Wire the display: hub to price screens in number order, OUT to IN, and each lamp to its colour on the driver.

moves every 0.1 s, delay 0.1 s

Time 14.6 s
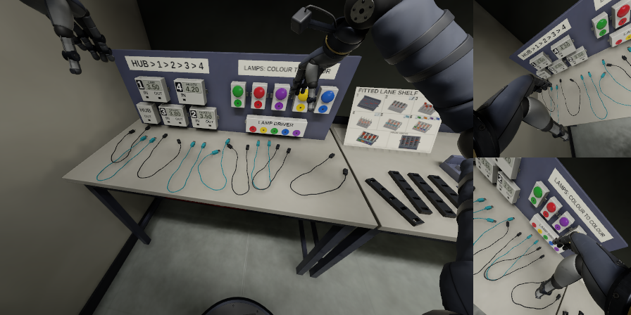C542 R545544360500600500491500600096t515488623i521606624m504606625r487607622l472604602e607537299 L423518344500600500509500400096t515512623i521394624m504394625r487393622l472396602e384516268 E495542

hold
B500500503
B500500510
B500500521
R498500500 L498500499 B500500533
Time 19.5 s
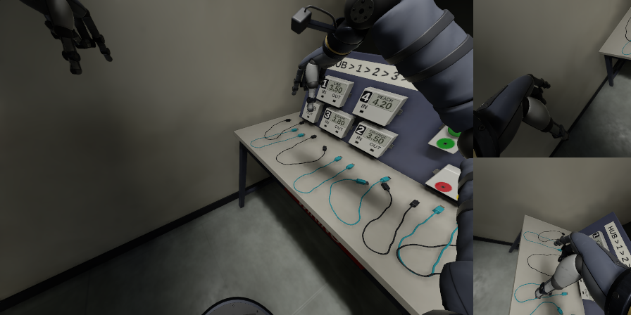C542 R545544360500600500490500600070t515489623i516604624m506544575r490540568l478539561e606537299 L423518344500600500509500400070t515511623i515396624m506456575r490460566l478461560e384516268 E495542

R506499493504492497500t500515501i500485501 L496504493503508504500t500485501i500515501
R509498491506488496500t500513500i500486500 L495505491505512506500t500489500i500512500
R511498489507486495500t500513500i500487500 L494507489506514507500t500489500i500512500
R512498488507486494500t500514500i500488500 L493508488506515507500t500488500i500512500
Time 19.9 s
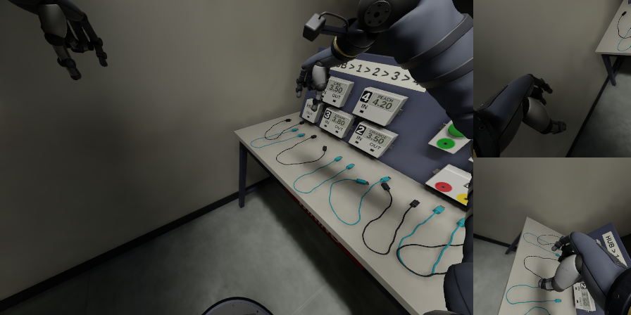C542 R549544357505600508476494597043t515506624i516585625m506544575r490540566l478539560e610539296 L421520341493600507495506400045t515495625i516413625m506456575r490460566l478461560e380518265 E495542

R512499488507485493500t500513500i500488500 L492507488506515507500t500488500i500512500
R512499489507484493500t500510500i500490500 L492507488506515507500t500490500i500511500
R512499489507484494500t500507500i500495500 L493508488506515507500t500491500i500505500
R512498488507485495500t500502500i500497500 L493508488506515507500t500502500
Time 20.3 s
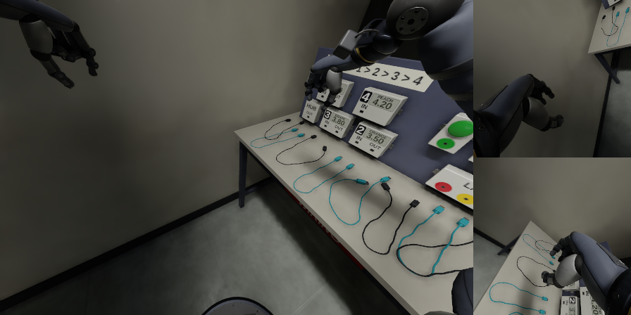C542 R554543353512597521454487588022t515521624i516572625m506544575r490540566l478539560e617542289 L418523337485597518472513405025t515481625i516428626m506456575r490460566l478461560e373525259 E495542

R512498488507485494500t500498500i499500500 L492508488506516507500t501491498i501512497m500500498r500500498l501500498
R512498489507485494500t500505499i500493499m500500499r500500499l501500499 L492508488506516507500t500497500i500502500m500500499r500500499l501500500
R512499489507485494500t500501500i499500500m500500499 L492509489506515507500t500490498i500507498m500500499l500500499
R513499488507485494500t500507499i500494499 L492508489506515507500t501483496i502514496m500500497r500500497l500500498
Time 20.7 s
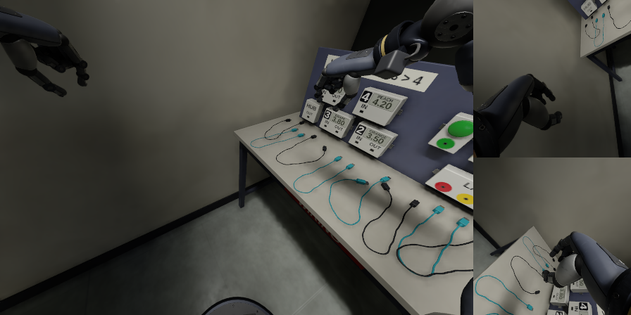C542 R559542348514593534434483573017t515524624i515568625m506544574r490540566l479539560e624546281 L414527332480593531449518416016t516476624i516434625m506456573r490460565l479461559e368532252 E495542

R513499488507484494500t500499500i500502500m500500501 L492508488505515508500t499501501i499497501m500500501r500500501l500500501
R513499488507484494500 L492508488506515508500l500500501
R513499489507485494500 L492508488506516507500t499510502m500500502r500500502
R513499489508485494500r500500501 L491509488506516507500m500500501
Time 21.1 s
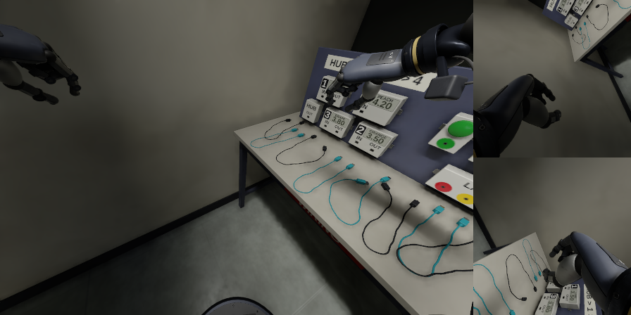C542 R565542344513587547418483554017t515524624i516569625m506544574r490540566l479539559e629549272 L411530328478587544429517432014t515474625i515433625m506456574r490460566l478461560e364539244 E495542

R512499489508485494500 L491509488506515507500
R513499489507484494500 L492508488506515507500
R514499489507484494500 L492508489506515507500
R514499489507485494500 L491509489506516508500
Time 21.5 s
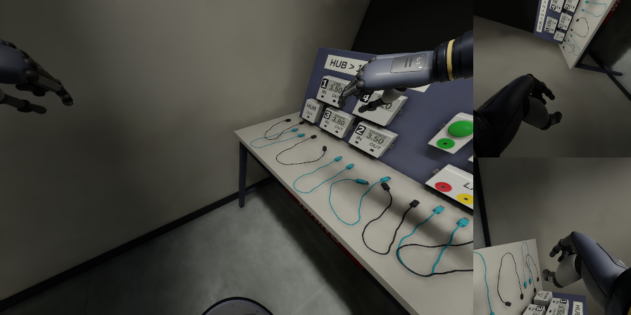C542 R570541340508580559406486531018t515524624i516570625m506544575r490540566l479539559e633551262 L407534323481580557414514451017t515476624i515431626m506456574r490460566l478461560e361545235 E495542

R513499489507485493500 L491509488506516508500
R513499489507485493500 L491508488506515507500
R513499489507485494500 L491508489505515507500
R513499490507485495500 L491508490505514507500
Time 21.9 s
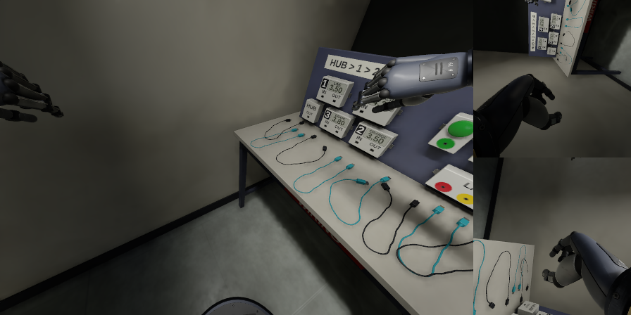C542 R576540335501572569401493508018t515524624i516570625m506544575r490540566l479539559e636552253 L404537318487572568404507474017t515476624i515431626m506456574r490460566l478461560e360550227 E495542

R511500492506488495500 L492507492505512506500
R508500494504491496500 L495505494504509504500
R504500497502495497500 L497503496502506503500
R502500499501498499500
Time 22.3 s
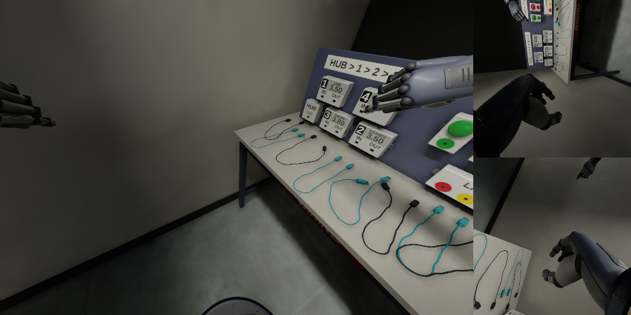C542 R580540332494567574400500492018t515524624i516570625m506544575r490540566l479539559e637553247 L401539315493567574401501490017t515476624i515431626m506456574r490460566l478461560e360553222 E495542

hold
hold
L500500500
B501500498
B505500491
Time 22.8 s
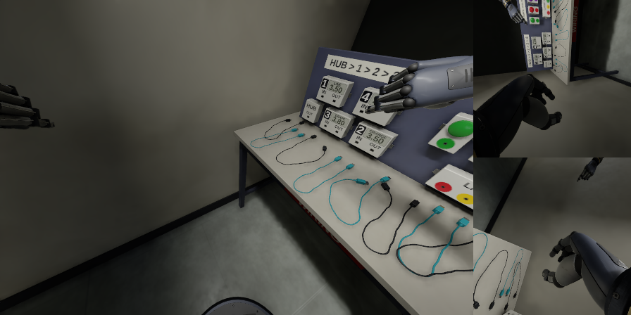C542 R580540332493566574400500491018t515524624i516570625m506544575r490540566l479539559e637553246 L401539315493567574400500491017t515476624i515431626m506456574r490460566l478461560e360553221 E495542

B510500481
B514500472
R501501502 B518499463
L501500502 B523499455
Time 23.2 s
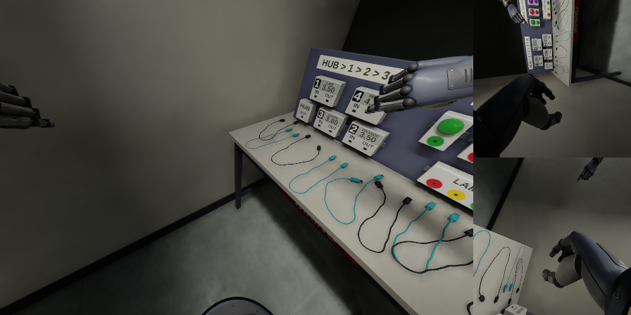C542 R580539332493566574400500491018t515524624i516570625m506544575r490540566l479539559e637553247 L401540315493567574400500491017t515476624i515431626m506456574r490460566l478461560e360553221 E495542

R501500500 B527499448
R501501501 L501500502 B531498442
R501501501 B534498434
B536498429
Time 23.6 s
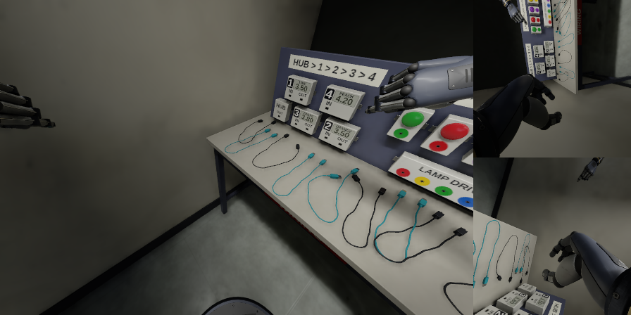C542 R580539332493566574400500491018t515524624i516570625m506544575r490540566l479539559e637553247 L401540315493567574400500491017t515476624i515431626m506456574r490460566l478461560e360553222 E495542

B538497426
R501500499 B540497421
B542497420
L501500501 B542497420
